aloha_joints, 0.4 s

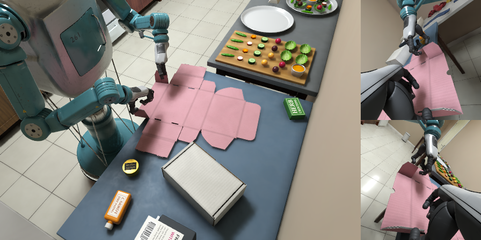R joints 14 21 -21 120 46 -81 -29, 391 -98 64, 4 8 -100, 44 89 9, 30, tips 17 16 107, 16 79 110, 6 44 74. L joints 14 23 -21 120 48 -80 -29, 391 102 64, 4 -8 -100, -43 90 -9, 31, tips 17 -16 107, 16 -80 110, 6 -44 74. Torso joints 325. Base. Camera 783 -652 790, -25 57 -78, 94 33 -5
[0.251, 0.395, -0.373, 2.090, 0.835, -1.392, -0.504, 0.32, 0.017, -0.016, 0.107, 0.016, -0.080, 0.110, 0.006, -0.044, 0.074, 0.240, 0.359, -0.360, 2.093, 0.801, -1.411, -0.507, 0.32, 0.017, 0.016, 0.107, 0.016, 0.079, 0.110, 0.006, 0.044, 0.074, 0.325, 0.000, 0.000, 0.000]

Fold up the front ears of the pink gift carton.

[0.134, 0.243, -0.401, 2.134, 0.527, -1.263, -0.327, 0.33, 0.016, -0.015, 0.109, 0.016, -0.080, 0.110, 0.006, -0.044, 0.075, 0.130, 0.219, -0.402, 2.130, 0.501, -1.273, -0.329, 0.33, 0.016, 0.015, 0.109, 0.015, 0.080, 0.110, 0.006, 0.043, 0.074, 0.325, 0.000, 0.000, 0.000]
